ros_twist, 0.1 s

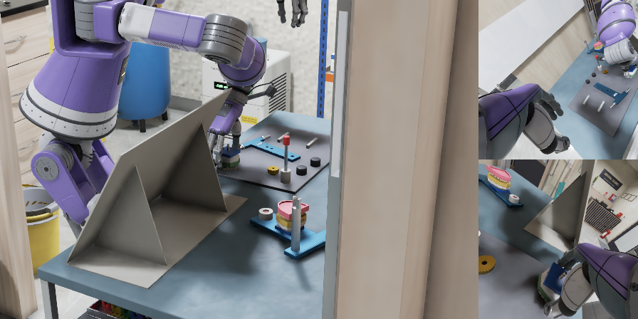R 332 -118 32, 0 0 -100, -45 -89 0, 59, tips 15 10 124, 24 84 125, 6 85 125, -10 40 66. L 448 265 292, 0 0 -100, -71 71 0, 39, tips 15 -20 124, 24 -73 125, 7 -74 126, -10 -41 66. Base. Camera 647 -1857 798, -15 90 -40, 99 16 0

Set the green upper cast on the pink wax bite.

right_twist: {linear: {x: 0.000, y: 0.000, z: 0.000}, angular: {x: 0.00, y: 0.00, z: 0.00}}
right_gripper: {position: 0.040}
right_thumb: {thumb_x: -0.010, thumb_y: -0.023, thumb_z: 0.000}
right_index: {index_x: 0.000, index_y: 0.000, index_z: 0.000}
right_middle: {middle_x: 0.010, middle_y: 0.019, middle_z: 0.001}
right_ring: {ring_x: 0.000, ring_y: 0.000, ring_z: 0.000}
left_twist: {linear: {x: 0.000, y: 0.000, z: 0.000}, angular: {x: 0.00, y: 0.00, z: 0.00}}
left_gripper: {position: 0.039}
left_thumb: {thumb_x: 0.000, thumb_y: 0.000, thumb_z: 0.000}
left_index: {index_x: 0.000, index_y: 0.000, index_z: 0.000}
left_middle: {middle_x: 0.000, middle_y: 0.000, middle_z: 0.000}
left_ring: {ring_x: 0.000, ring_y: 0.000, ring_z: 0.000}
cmd_vel: {linear: {x: 0.000, y: 0.000}, angular: {z: 0.00}}
